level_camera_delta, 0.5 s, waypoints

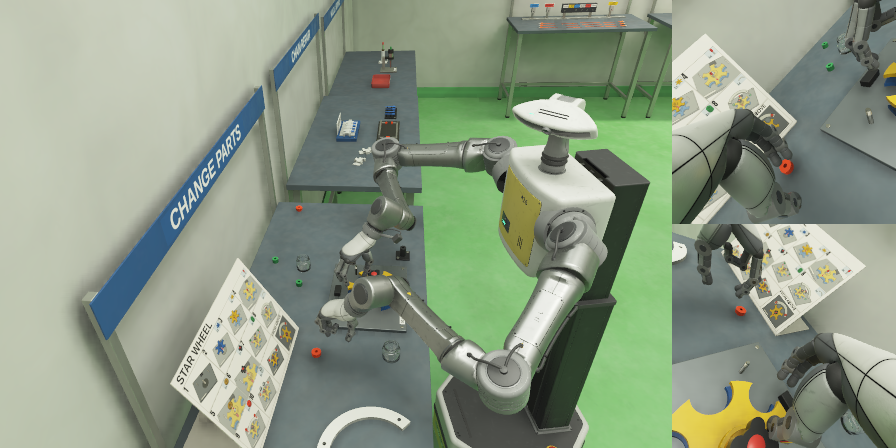R 16 972 1132, 0 100 0, -92 0 -38, 48, tips 14 22 133, 26 86 135, 7 86 135, -10 43 71. L -39 976 906, 0 100 0, 89 0 -46, 42, tips 14 -22 134, 26 -79 135, 7 -80 135, -11 -43 71. Base. Camera 1070, -3 56 83, 100 5 0

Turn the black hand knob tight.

R505500506500497500507t499492501i500500500m500500500r500500500 L500500499501501501499t500500500i500500500m500500500r500500499 B500500500
